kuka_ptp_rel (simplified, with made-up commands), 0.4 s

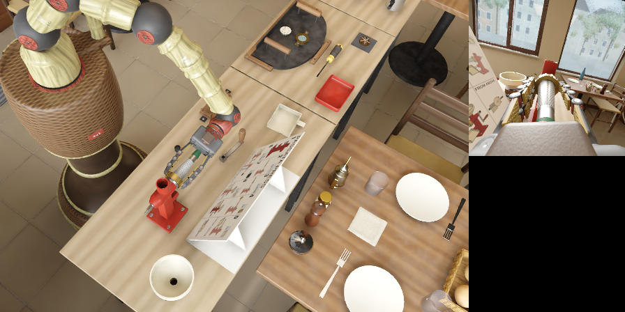R joints -39 40 55 57 -70 100 139, 576 105 171, 29 -96 0, -92 -28 27, 54. Torso joints 322. Base. Camera 1095 -172 1328, -35 35 -87, 63 77 5

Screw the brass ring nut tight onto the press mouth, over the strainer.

PTP_REL {A1 0.09, A2 -0.53, A3 1.45, A4 -1.50, A5 -0.12, A6 0.06, A7 11.69}
GRIP(67.4)
